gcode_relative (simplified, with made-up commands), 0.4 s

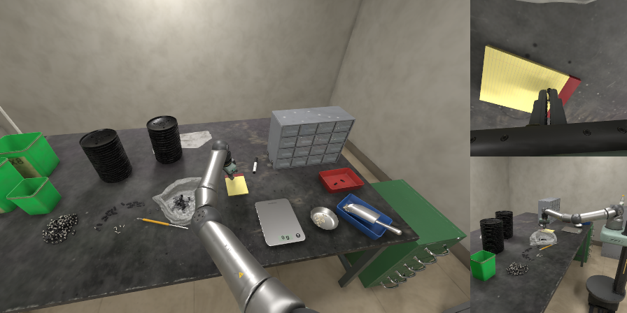R 749 34 40, 11 -21 -97, 88 48 0, 4. Base. Camera 17 136 789, 76 -13 -64, -17 -99 0

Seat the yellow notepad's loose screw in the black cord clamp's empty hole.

G91 G1 X0.3 Y0.6 Z-7.2 A0.0 B0.0 C0.0 S0.0
